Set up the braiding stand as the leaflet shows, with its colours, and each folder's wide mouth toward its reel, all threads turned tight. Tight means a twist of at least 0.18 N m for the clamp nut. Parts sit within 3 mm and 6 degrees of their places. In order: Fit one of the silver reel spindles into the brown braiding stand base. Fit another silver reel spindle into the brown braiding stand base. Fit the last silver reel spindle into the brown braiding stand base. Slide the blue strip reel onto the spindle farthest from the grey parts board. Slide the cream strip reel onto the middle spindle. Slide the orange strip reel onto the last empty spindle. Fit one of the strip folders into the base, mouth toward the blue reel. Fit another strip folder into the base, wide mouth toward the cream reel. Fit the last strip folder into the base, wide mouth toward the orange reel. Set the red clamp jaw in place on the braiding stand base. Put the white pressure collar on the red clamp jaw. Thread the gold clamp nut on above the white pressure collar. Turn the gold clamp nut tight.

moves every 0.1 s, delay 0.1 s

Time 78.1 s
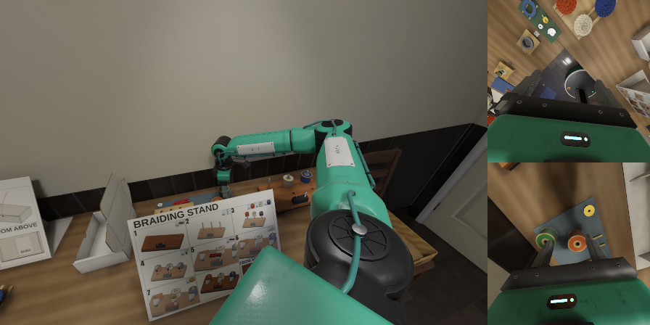C535 R478648401500600501500501400066e567569374 L336581245500600500560500580110e366539156 E447535

R478507490
R487511494
R495510497
R500504498500501500500
R501500499
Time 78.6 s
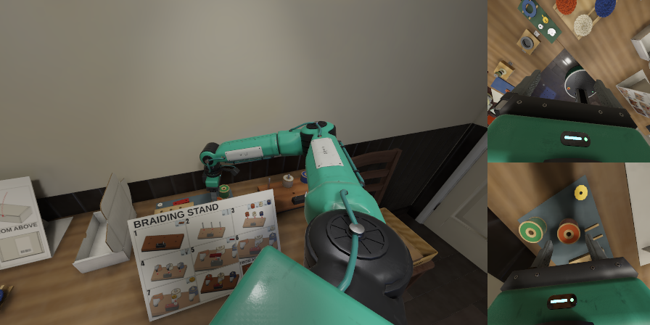C535 R470652398500600501497501400066e557571376 L336581245500600500560500580110e366539156 E447535

hold
hold
R501510499e495501501
R501521499e493505501
R500525499500499501500e492508501
R501524499e492508501
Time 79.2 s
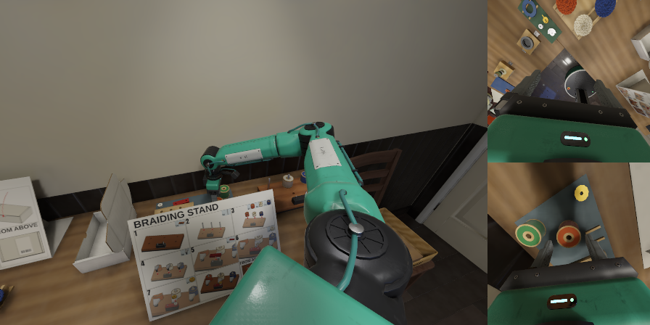C535 R470658398500600500497500400066e556572377 L336582245500600500560500580110e366539156 E447535

R502519499e493506501
R501513499
R500508499
R500505499
hold
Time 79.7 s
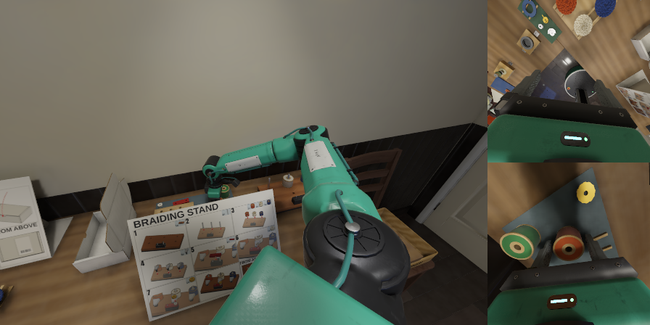C535 R470667398500600500497500400066e554575377 L336581245500600500560500580110e366539156 E447535

hold
R501498499500500500460
R501499499500500500460
R500499499500500500460
R500499499500500500490
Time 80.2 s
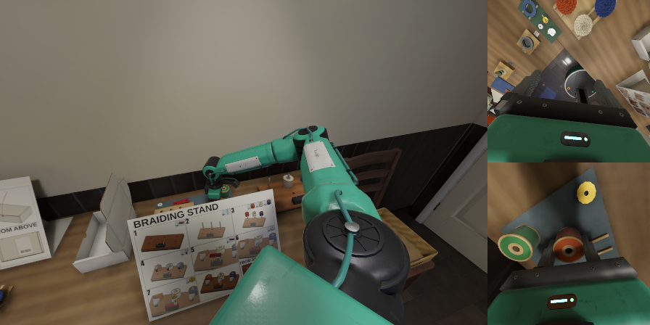C535 R470668398500600500497500400050e554575377 L336581245500600500560500580110e366539156 E447535

R500498499500500500490
R501493500500500500490
R501487499
R501480499
R500477499
